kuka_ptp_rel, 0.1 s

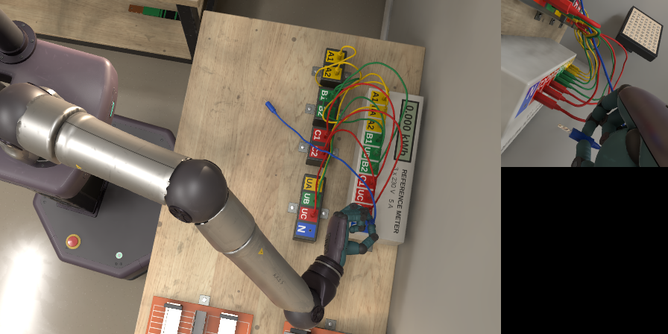R joints 9 77 -18 58 -82 -92 -38, 723 29 174, 80 57 -19, -58 81 -3, 0, tips 18 37 106, 19 56 108, 6 45 63, -10 43 56, -22 42 51. Torso joints 794. Base. Camera 540 -175 1435, -7 19 -98, 96 28 -2

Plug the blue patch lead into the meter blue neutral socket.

PTP_REL {A1 0.00, A2 0.22, A3 0.03, A4 -0.11, A5 0.04, A6 0.05, A7 -0.11}
